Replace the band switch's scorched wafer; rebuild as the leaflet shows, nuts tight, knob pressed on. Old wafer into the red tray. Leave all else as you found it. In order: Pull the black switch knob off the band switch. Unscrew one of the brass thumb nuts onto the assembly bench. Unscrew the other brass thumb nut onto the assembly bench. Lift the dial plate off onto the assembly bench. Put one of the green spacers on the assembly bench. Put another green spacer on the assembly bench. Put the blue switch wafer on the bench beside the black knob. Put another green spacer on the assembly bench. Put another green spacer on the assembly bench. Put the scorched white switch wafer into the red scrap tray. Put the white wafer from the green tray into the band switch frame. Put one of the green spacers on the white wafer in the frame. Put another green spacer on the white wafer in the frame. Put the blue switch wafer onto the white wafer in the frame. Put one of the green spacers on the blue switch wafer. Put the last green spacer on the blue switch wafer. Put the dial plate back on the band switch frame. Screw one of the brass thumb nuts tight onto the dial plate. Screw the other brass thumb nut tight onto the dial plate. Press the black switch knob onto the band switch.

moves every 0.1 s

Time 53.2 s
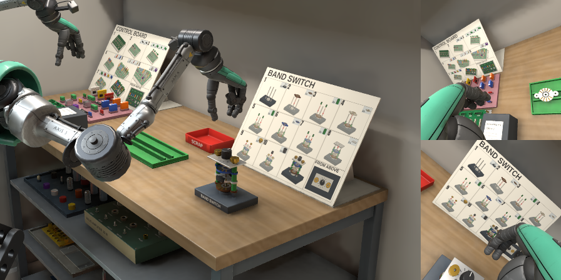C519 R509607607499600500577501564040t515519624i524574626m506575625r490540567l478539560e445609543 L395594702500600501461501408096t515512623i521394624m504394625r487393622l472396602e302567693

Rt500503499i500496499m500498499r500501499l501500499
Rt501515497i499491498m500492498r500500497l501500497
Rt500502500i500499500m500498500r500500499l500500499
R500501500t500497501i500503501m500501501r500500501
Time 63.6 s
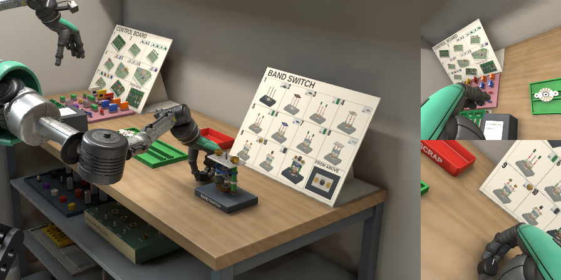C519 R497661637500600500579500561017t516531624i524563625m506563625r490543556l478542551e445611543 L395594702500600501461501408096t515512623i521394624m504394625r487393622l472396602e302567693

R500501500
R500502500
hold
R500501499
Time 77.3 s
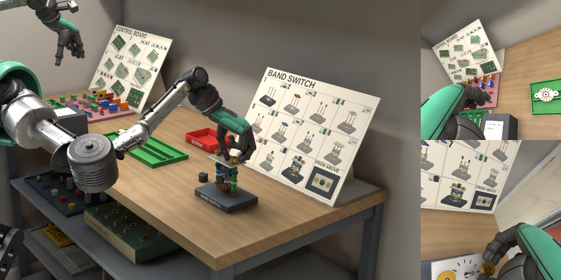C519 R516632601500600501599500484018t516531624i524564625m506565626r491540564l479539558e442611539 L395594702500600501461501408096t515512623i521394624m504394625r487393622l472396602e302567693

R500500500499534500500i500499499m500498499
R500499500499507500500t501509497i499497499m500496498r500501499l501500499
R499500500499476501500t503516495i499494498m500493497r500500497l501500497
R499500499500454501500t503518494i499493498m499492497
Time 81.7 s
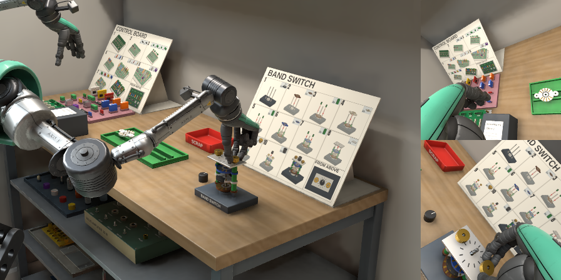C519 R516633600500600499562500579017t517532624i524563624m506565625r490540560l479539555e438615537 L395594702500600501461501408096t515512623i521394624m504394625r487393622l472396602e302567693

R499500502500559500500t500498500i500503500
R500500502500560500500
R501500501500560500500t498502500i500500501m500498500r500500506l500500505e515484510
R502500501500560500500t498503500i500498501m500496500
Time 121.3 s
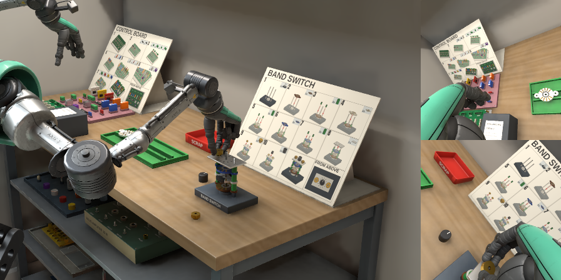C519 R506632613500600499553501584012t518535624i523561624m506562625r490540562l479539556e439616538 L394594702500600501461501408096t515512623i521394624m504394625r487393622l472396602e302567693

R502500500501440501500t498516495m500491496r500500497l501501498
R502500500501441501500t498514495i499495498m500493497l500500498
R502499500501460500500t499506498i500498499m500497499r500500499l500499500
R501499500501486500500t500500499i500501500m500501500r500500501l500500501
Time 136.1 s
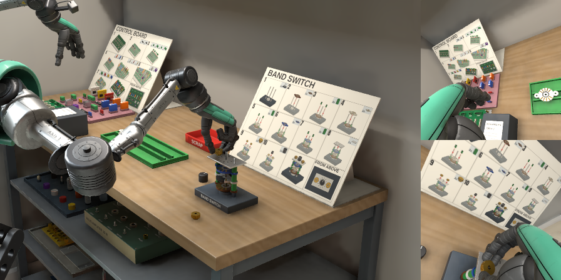C519 R506632613500600499593500537014t516534624i523562625m506563625r490540564l479539558e439614537 L394594702500600501461501408096t515512623i521394624m504394625r487393622l472396602e302567693

R500499498501441500500t500516494i499492497m499491496r500500497l501501497
R501500499501440500500r500500497
R501500499501440500500t499515495m500491497l500500498
R501499499501440501500r500500497l500500498
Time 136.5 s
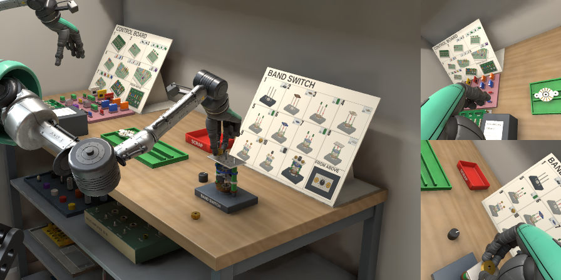C519 R506632612500600499524501597013t517534624i524561624m505563625r491540560l479540555e441616540 L394594702500600501461501408096t515512623i521394624m504394625r487393622l472396602e302567693

R502499499501441501500t499513496i499494499m500493498
R501499500501460500500t500506499i500497500m500497499r500500499l500501500
R501499500501487500500t501500500i500501500m500500499r500500502l500500501
R500500500500519500500t500499500m500502500r500500502e492506489
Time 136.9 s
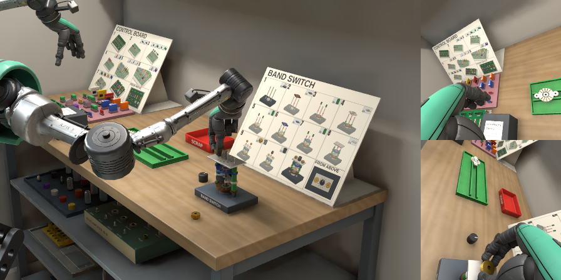C519 R506632612500600500480500598014t517533624i524562625m506563625r491540559l479540554e448610547 L395594702500600501461501408096t515512623i521394624m504394625r487393622l472396602e302567693

R499500500499543500500t499499499i500502499
R498500500500556500500t499499499i500503500m500503500
R499498501500559500500t500498500
R499499501500559500500e486503485
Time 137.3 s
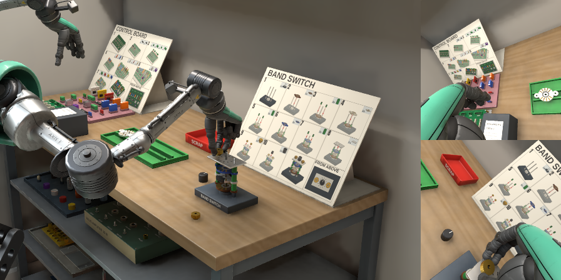C519 R506632612500600499557501582020t517531624i524565625m506566625r491540561l479540555e440616539 L394594702500600501461501408096t515512623i521394624m504394625r487393622l472396602e302567693

R499499502500559499500t498499501m501500501r499500506l500499505
R500500501500560499500t498503501i500497501m501497501
R501500501500558500500m501496500
R501500501500539500500t500503500i500496500m500495500
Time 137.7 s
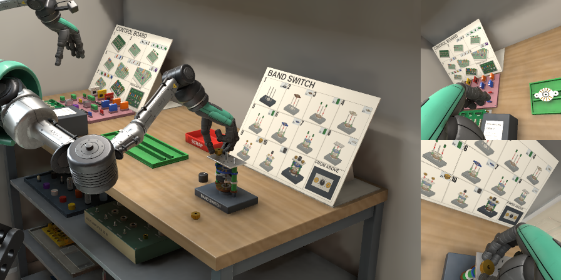C519 R506632613500600500598500522017t515532625i524564626m507564626r490540566l478539559e440613538 L394594702500600501461501408096t515512623i521394624m504394625r487393622l472396602e302567693

R500500501500514500500t501505498i499498499m500498499r500501500
R500500499499482500500t502512496i499496498m499495498r500500497l501501498e494503494
R499500499499457501500t502515495i499496498m499494497
R500499498500444501500t501517494i499494498m499493497r500500497l501501497
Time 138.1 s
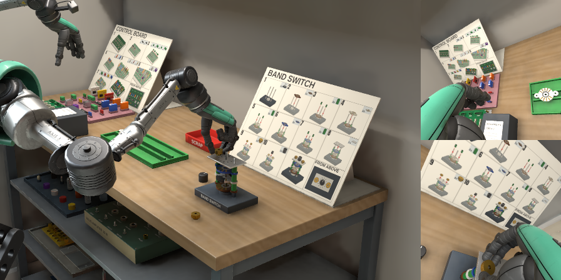C519 R506632613500600499589501546014t516534624i523563625m506563625r490540564l479540558e439614537 L394594702500600501461501408096t515512623i521394624m504394625r487393622l472396602e302567693

R500499498501441500500i499493498r500500497l501500498
R501499499501440500500t500516495i499492498m500492497r500500497l501500498e506498506
R501499499501440500500r500500497l500500498
R501499499501440501500t499516495r500500497l500500498
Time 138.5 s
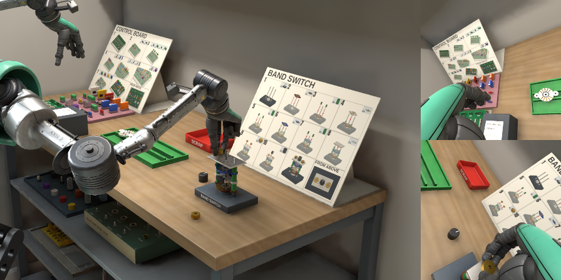C519 R506632612500600499524501597013t516534624i524562625m506563625r490540561l479540555e441614539 L394594702500600501461501408096t515512623i521394624m504394625r487393622l472396602e302567693

R501499500501441501500t499514495i499494498m500493497
R501499500501460500500t500506498i500497499m500497499r500501500
R501499500501487500500t501500500i500501500m500501500r500500502l500500501
R500499500500518500500t500499500i500502500
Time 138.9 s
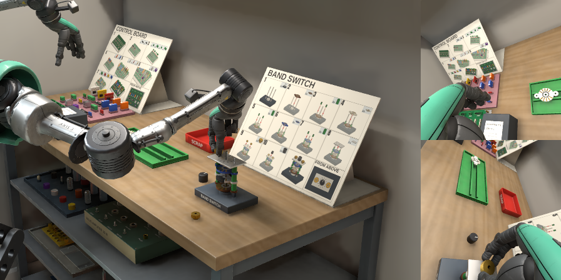C519 R507632612500600500483501599016t517533624i524563625m506564625r490540561l478540555e448609547 L395594702500600501461501408096t515512623i521394624m504394625r487393622l472396602e302567693

R499499501500543500500t500499500i500502500m500502500e481516478
R498500501500556500500t500499500i500503500m500503500
R498499500500559500500t500497500i500503500m500504500
R499499501500560500500i500501500m500502500
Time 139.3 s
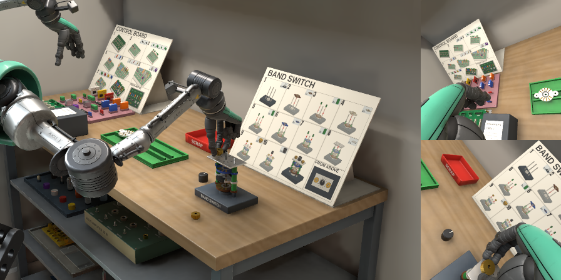C519 R506632612500600499557501582021t516530625i524566625m506567625r490540561l478540555e440615538 L394594702500600501461501408096t515512623i521394624m504394625r487393622l472396602e302567693

R500499502500560499500t499502500m501499500r500500505l501499504
R500500502500559499500i500496500m501496500e505488501
R500500501500558500500m500496500
R501500500500539500500t499502500i500496500m500495500
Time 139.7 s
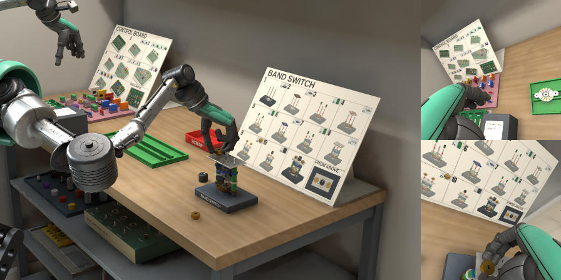C519 R506632613500600500599500514017t515532625i524563625m506564625r490540566l479539559e440612538 L394594702500600501461501408096t515512623i521394624m504394625r487393622l472396602e302567693

R501500500499513500500t500503499i499500500m500499500
R500500500499482500500t501511497i499498499m500497498r500501498l500500499
R499500499500457501500t502518494i499495498m500494497r500500497l500500497
R499500498500444501500t502519494i499493498m499493497l501500497e488512491
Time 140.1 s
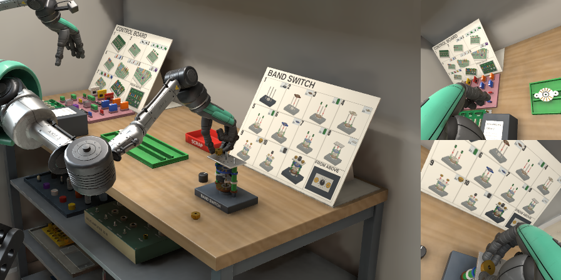C519 R506632613500600499593501537014t516534624i523563625m506564625r490540565l479539558e439614537 L394594702500600501461501408096t515512623i521394624m504394625r487393622l472396602e302567693

R500499498501441500500t501517494i499492498m499492497r500500497
R501499499501440500500r500500497l501501497
R502499499501440500500t499516495
R502499499501440500500t499516494r500500497
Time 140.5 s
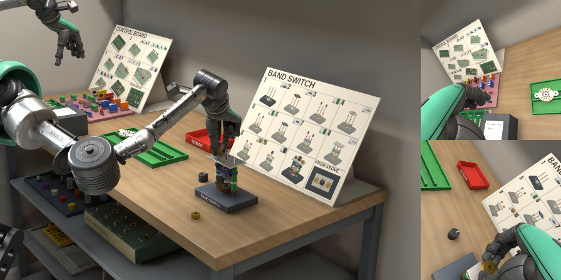C519 R506632612500600499524501597013t517535624i523562625m505563625r490540561l479540554e441615539 L394594702500600501461501408096t515512623i521394624m504394625r487393622l472396602e302567693

R501500500501441500500t499514495i499494498m500494498l500500498e526475526
R501499500501460500500t499506498i500497499m500497499r500500499l500500499
R501499501501486501500t500499500i500501500m500501500r500500501l500500501
R500499501500518501500
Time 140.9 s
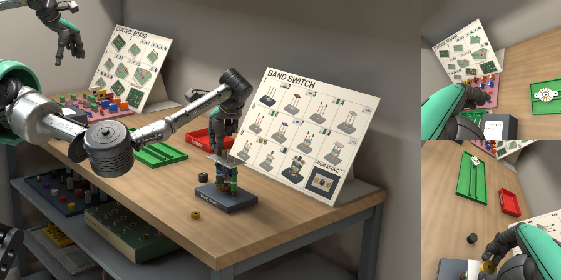C519 R507632612500600500483500598016t517532624i524563625m505563625r491540560l479540554e448608546 L395594702500600501461501408096t515512623i521394624m504394625r487393622l472396602e302567693

R499499501499543500500t500499500i500502500m500502500
R498500500500556500500t500499500i500503500m500503500r500500501e475520474
R498499500500559499500t500498500i500504500m500504500
R499499501500559499500t500498500i500502500m500502500
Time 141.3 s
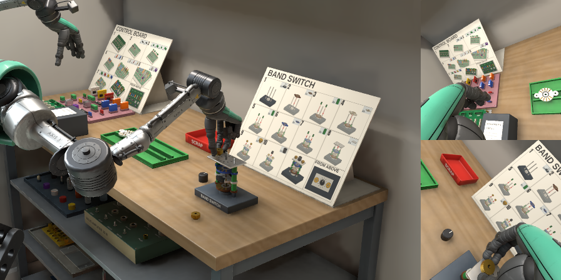C519 R506632612500600499558501582021t517531624i524566625m505567625r491540561l479540555e439615538 L394594702500600501461501408096t515512623i521394624m504394625r487393622l472396602e302567693

R500499502500559500500t498502500i500499501m501499501r499500505l500499505
R500500502500560500500i500496501m501496501e505490501
R500500501500558500500i500495500m501496500
R501500501500539499500t499500500i500497500
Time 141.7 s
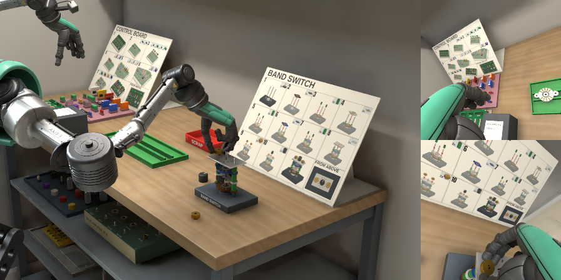C519 R506632613500600500598500522017t515532625i524564626m506565626r490540566l479539559e440612538 L394594702500600501461501408096t515512623i521394624m504394625r487393622l472396602e302567693

R501500500500513500500t501507498i500497499m500497499r500500499
R500500500499482501500t502515496i499494498m499495498r500500497l501500498
R499500499499457501500t503520493i499492497m499493497e488508489
R500500498500444500500r500500497l501501497
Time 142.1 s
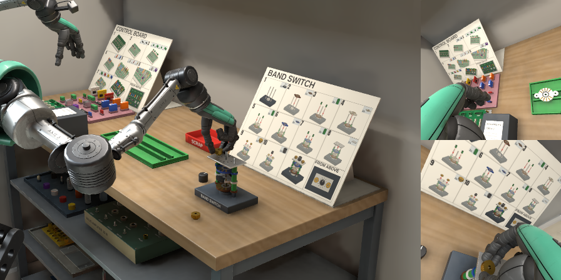C519 R506632613500600499589501546013t516534624i524562625m506563625r490540564l479539558e439613537 L394594702500600501461501408096t515512623i521394624m504394625r487393622l472396602e302567693

R501500498501441500500i498491497m500492497r500500497l501501497
R501499499501440500500t499517494
R501499500501440500500i498490497r500500497l500500498
R501500500501440501500r500501497l500500498
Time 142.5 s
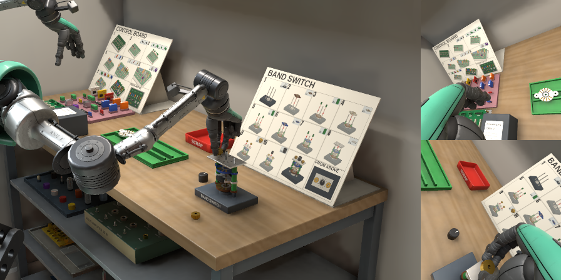C519 R506632612500600499534501594012t517535624i523562625m505562625r490540561l479540555e441614539 L395594702500600501461501408096t515512623i521394624m504394625r487393622l472396602e302567693

R501499500501442501500e526476527
R500499500501459500500t498517494i499491497r500501497l500501498
hold
R499499501500496500500t498515495i499492498m501494498r500501498l500501498
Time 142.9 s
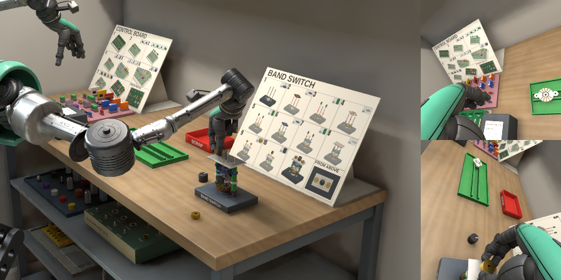C519 R507632612500600500477500597012t516534624i524561625m506562625r490541557l478541552e448607547 L395594702500600501461501408096t515512623i521394624m504394625r487393622l472396602e302567693

Rt497515495i498493498
Rt498514495m500495498r500501499l500501499
Rt498511496i499495498m500496498
R500499500500502500500t500505498i500498499m500498499
